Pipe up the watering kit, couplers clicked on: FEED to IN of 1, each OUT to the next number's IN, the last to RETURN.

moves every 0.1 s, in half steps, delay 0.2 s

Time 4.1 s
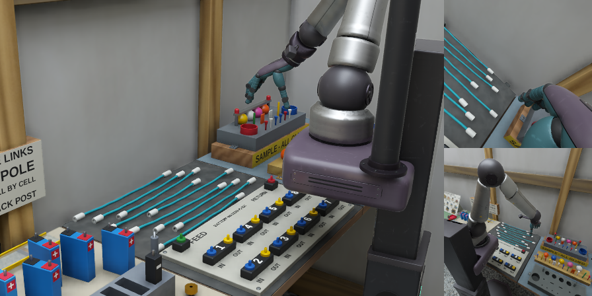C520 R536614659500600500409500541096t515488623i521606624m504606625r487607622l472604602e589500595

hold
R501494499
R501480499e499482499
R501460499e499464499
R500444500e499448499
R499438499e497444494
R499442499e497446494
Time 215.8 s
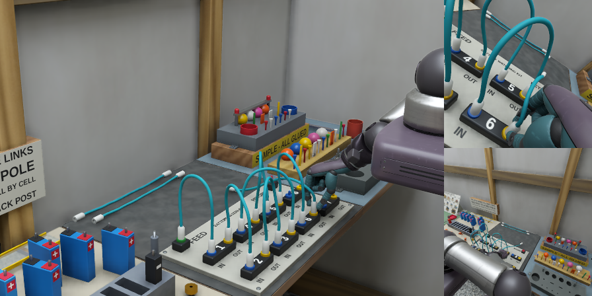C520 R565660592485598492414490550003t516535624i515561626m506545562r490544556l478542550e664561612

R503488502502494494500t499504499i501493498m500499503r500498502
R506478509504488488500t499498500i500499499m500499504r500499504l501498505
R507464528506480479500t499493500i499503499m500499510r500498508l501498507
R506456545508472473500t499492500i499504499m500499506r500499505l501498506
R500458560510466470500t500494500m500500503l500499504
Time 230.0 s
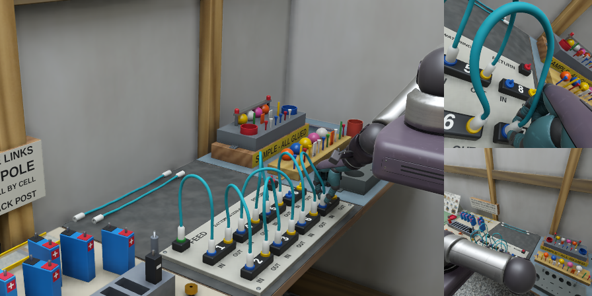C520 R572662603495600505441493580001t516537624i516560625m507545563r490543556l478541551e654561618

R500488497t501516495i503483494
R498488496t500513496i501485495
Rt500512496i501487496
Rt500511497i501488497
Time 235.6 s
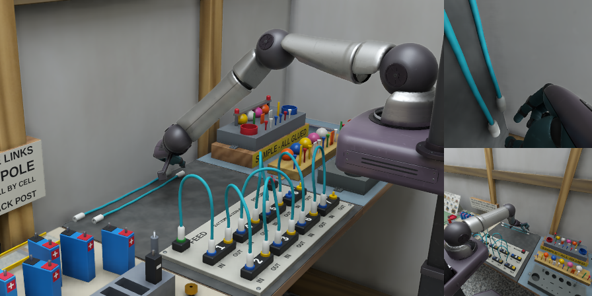C520 R471665665541565564415500553012t515528624i515566625m506544574r490540566l479539559e537565609

hold
hold
hold
hold
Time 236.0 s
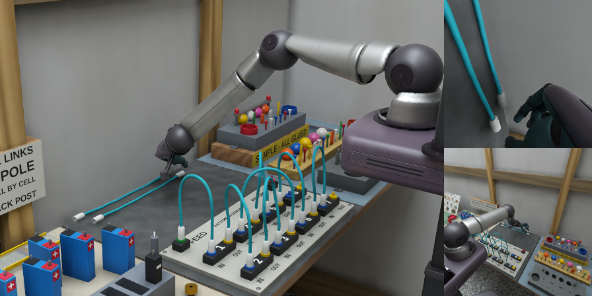C520 R472665664541565565415500553012t515528624i515566625m506544574r490540566l479539559e538566608

hold
hold
R503524502491502506500
R506548505484502511500
R508556506484502511500
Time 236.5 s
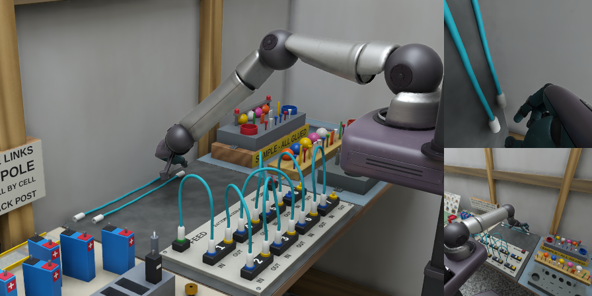C520 R472665664540565565415500553012t515528624i515566625m506544574r490540566l479539559e538566609

R505544504
hold
hold
R501506498500500500500
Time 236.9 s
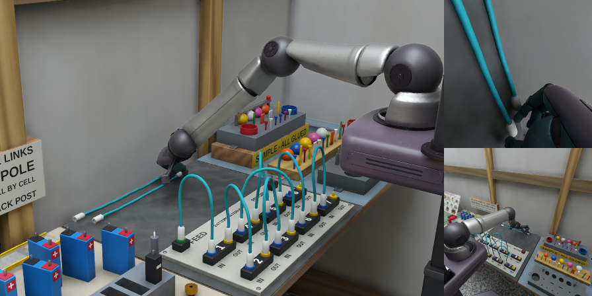C520 R472673665538571559416500554012t515528624i515566625m506544574r490540566l479539559e539571610

hold
Ri500504500
Ri499505501
Ri499506501
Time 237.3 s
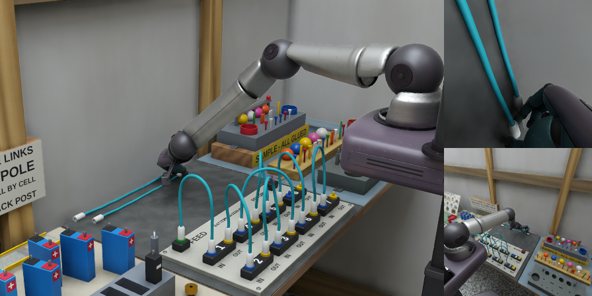C520 R472674665537571559416499554010t515528624i515562625m506544574r490540566l479539559e539572609

Ri499507501
hold
Ri500508501
R504504495i499508502
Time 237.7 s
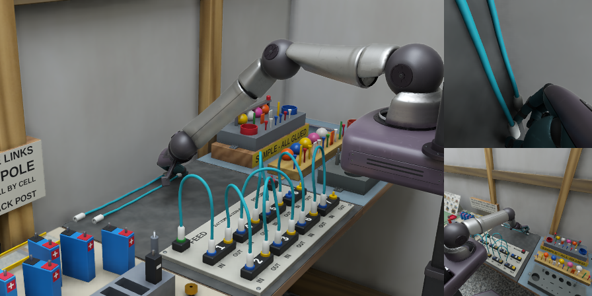C520 R472674665537571559416499554010t515528624i515563625m506544575r490540566l479539559e539572609

R508504493i499509502
R508504493
hold
hold
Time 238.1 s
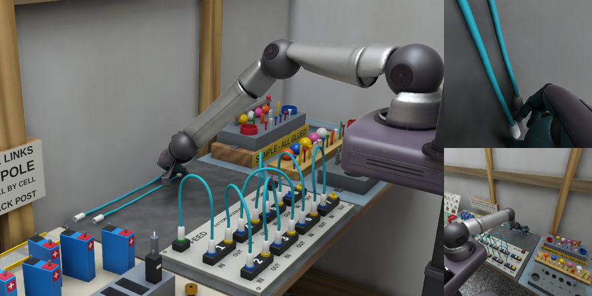C520 R473674665537571559416499554012t515528624i515566626m506544575r490540566l479539559e539572610

hold
Ri500504500
Rt501499501
Ri500503500
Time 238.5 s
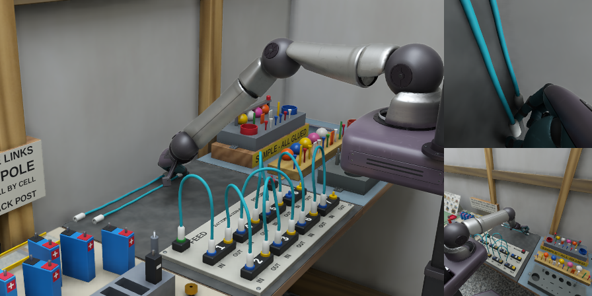C520 R473674665537571559416499554012t514528624i514568626m506544575r490540566l479539559e539571610

hold
Ri501502500
Rt502502500i501500500
Rt501506500i501496500
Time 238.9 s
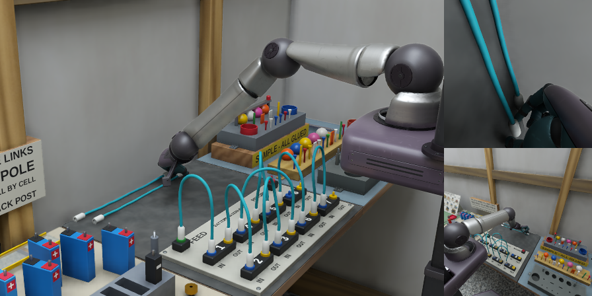C520 R473674664537571559416499554012t514528625i515568626m506544575r490540566l479539559e539571610

R504504498i500496500
R505496496499498504500t501507500i500495500
R508482499499498512500t501506500i501494500
R514454501497498520500t501506500i501493500
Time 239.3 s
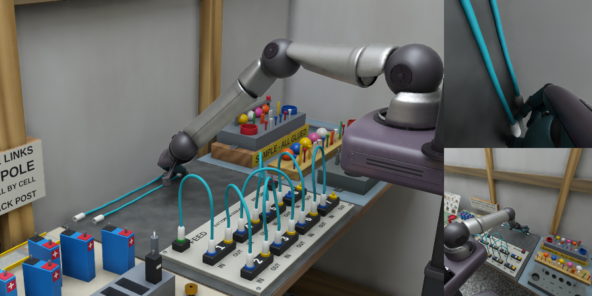C520 R473674664537571559416499554008t514532625i515566626m506544575r490540566l479539559e539571610

R524424505496496525500t501503499i501497499
R537400508494494528500t501509497i501492497m500499498r500501498l500500499e562392547
R552386511492494527500t502514494i502487495m500500497r500500497l500500497e584384551
R565378516490494527500t501516494i502485495m500500497l501500497e603382550
